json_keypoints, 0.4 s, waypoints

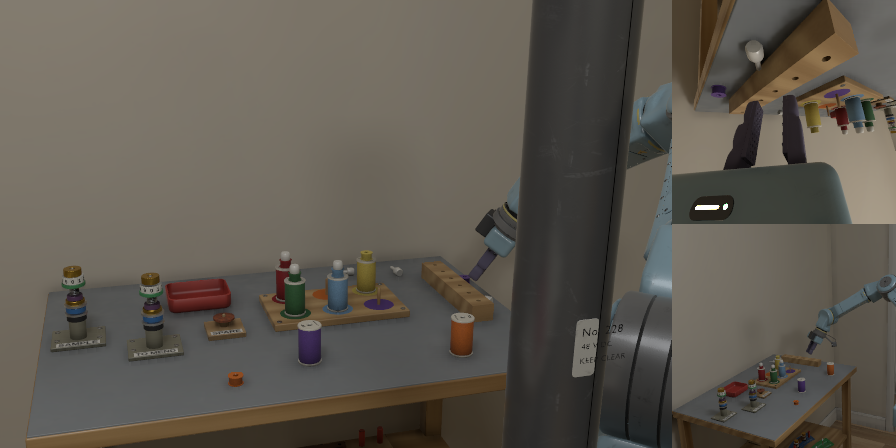R 690 -142 861, 34 40 -85, -76 65 0, 22. Base. Camera -416 412 1297, 92 -27 -28, -28 -96 0
{"arm": {"points": [649.0, -190.0, 963.2, 706.2, -155.5, 861.2, 673.9, -128.0, 861.3]}, "base": [0.0, 0.0, 0.000]}

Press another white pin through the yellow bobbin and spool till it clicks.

{"arm": {"points": [633.1, -211.7, 942.9, 694.7, -178.5, 843.2, 664.4, -148.9, 843.3]}, "base": [0.0, -0.1, 0.000]}
